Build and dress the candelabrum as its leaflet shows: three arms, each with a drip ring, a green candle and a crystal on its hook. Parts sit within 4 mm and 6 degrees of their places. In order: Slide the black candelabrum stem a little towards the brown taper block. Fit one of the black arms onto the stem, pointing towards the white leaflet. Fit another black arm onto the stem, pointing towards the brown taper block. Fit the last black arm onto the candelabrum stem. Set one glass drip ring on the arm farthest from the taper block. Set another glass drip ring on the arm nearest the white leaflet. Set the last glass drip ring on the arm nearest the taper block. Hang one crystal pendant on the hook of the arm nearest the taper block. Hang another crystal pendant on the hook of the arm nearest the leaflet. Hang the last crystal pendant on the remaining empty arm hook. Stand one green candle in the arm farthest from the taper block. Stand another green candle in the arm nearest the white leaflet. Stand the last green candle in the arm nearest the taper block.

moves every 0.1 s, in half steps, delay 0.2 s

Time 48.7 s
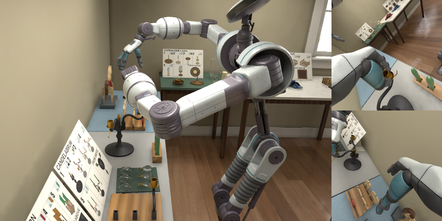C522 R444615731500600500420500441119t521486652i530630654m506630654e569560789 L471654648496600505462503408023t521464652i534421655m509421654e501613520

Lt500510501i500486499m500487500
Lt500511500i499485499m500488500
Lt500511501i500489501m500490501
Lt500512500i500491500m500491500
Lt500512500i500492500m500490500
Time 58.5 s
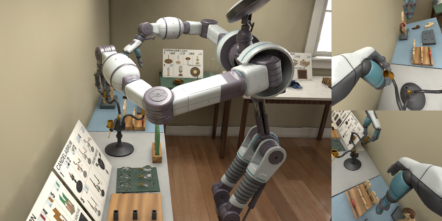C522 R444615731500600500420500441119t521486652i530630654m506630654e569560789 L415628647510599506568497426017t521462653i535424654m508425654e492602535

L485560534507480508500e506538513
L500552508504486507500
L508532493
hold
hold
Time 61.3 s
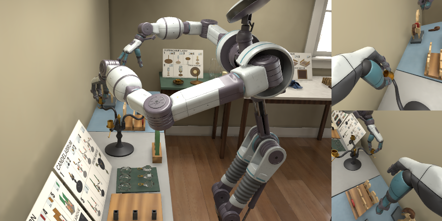C522 R444615731500600500420500441119t521486652i530630654m506630654e569560789 L411644654500599514576509436017t521462653i534424654m508425654e495613536

L501506502498500501500
L502510506495500504500
L505518511490500503500
L506524513487500504500
L506528513486500502500
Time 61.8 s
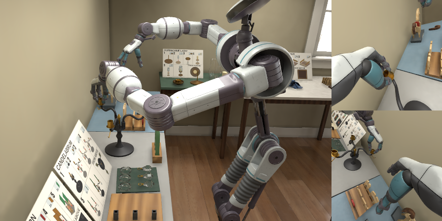C522 R444615731500600500420500441119t521486652i530630654m506630654e569560789 L411647655499599511576508436017t521462653i534424654m508425654e494613538

L503528510489498504500
L504524505
L504518501498500501500
hold
Lt504470489i496519493
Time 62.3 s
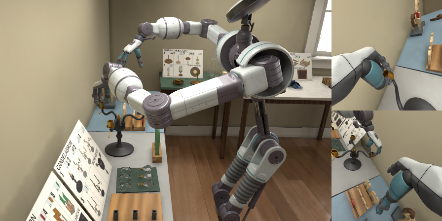C522 R444615732500600500420500441119t521486652i530630654m506630654e569560789 L412653657497600503576504436017t521462653i534424654m508425654e494614541

hold
hold
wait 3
L502502499t504474491i497518493m500511495
Lt502488497i498508498m500505498
Lt500501500i499500500m500500501
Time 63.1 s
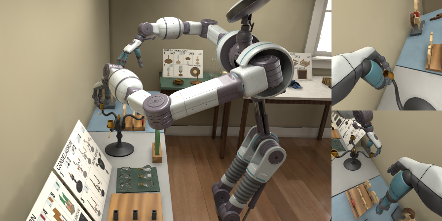C522 R444615731500600500420500441119t521486652i530630654m506630654e569560789 L412654657497600503576504435018t521462653i534423655m508425654e494614541

Li500499500m500499500
L501500497
Lt500501500i500500499m500500499
Lt500502500i500499500m500499500
Lt500505500i499496500m500494500
Lt500508500i499492499m501489499
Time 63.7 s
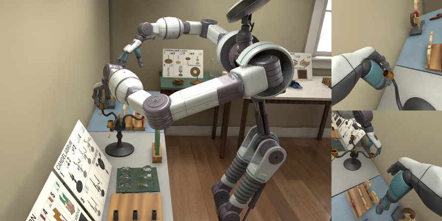C522 R444615731500600500420500441119t521486652i530630654m506630654e569560789 L412654657497600503576504435023t521464653i535419655m508422655e494614541

Lt500510500i499488499m501485499
Lt500511500i499488499m501487499
Lt500511500i500490500m500490500
Lt500511500i500492500m500492500
Lt500511501i501491501m500492501
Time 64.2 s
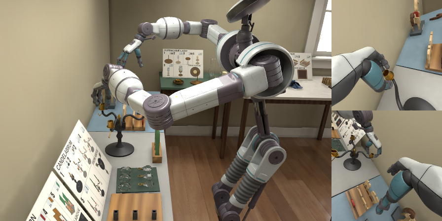C522 R444615731500600500420500441119t521486652i530630654m506630654e569560789 L412654656497600503576504435054t521479653i533404654m509404654e494614541

Lt500511500i500490500m500490500
Lt500508500i500492500m500492500
Li500495500
hold
hold
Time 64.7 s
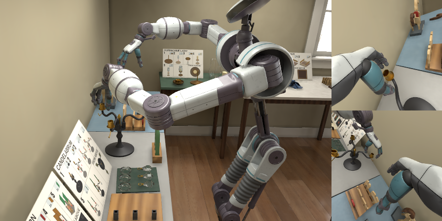C522 R444615731500600500420500441119t521486652i530630654m506630654e569560789 L412654656497600503576504435082t521493653i534390655m509391654e494614541

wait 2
L500492500
L500478500e495482497
L501454497
L501434491497496499500
L509442462495486489500
L515462426492476480500
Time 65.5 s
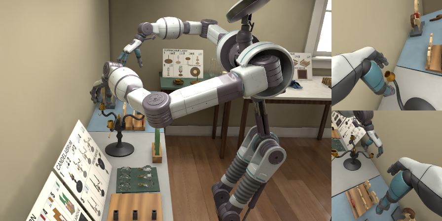C522 R444615731500600500420500441119t521486652i530630654m506630654e569560789 L412646656497600503577504436082t521493653i534390655m509391654e493610540

L520486395489468472500e507474448
L520494383490464468500e510476443
L521500378492464467500e513482441
L523508378492462467500e519492440
L527514379495462470500e527500433
